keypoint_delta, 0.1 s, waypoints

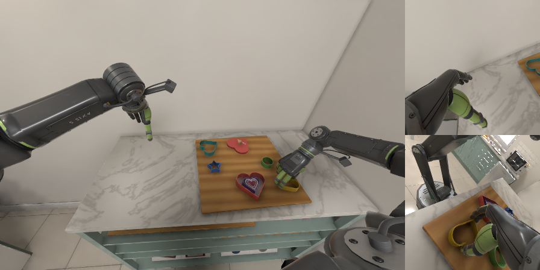R 354 542 359, -1 100 -1, -90 -1 -43, 67, tips 15 5 125, 24 87 125, 6 86 126, -10 40 66, -22 39 60. L -196 310 424, 0 100 0, 37 0 -93, 96, tips 15 12 123, 21 -106 124, 4 -106 125, -13 -107 122, -28 -104 102. Base. Camera 583, 0 63 78, 100 0 0

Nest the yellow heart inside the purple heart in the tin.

R499496501486499490518501506t501513500i500497500m500495499r500500497l501500497 L500500500501500499501500499 B500500500
